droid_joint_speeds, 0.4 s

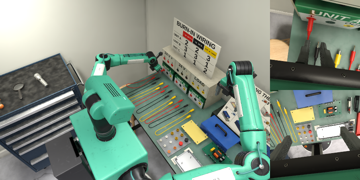R joints 96 21 -69 78 -89 114 -121, 644 -95 1216, 0 0 -100, 0 -100 0, 110. L joints 72 62 -87 70 82 -51 11, 709 565 868, 40 1 -91, 1 -100 0, 23. Torso joints 666. Base. Camera 1 -417 2004, 29 60 -75, 86 -50 -7

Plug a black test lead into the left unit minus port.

[0.00, 0.00, 0.00, 0.00, 0.00, 0.00, 0.00, 0.00, -0.13, 0.11, -0.03, 0.24, -0.14, 0.13, 0.20, 0.79, 0.000, 0.000, 0.000, 0.000]
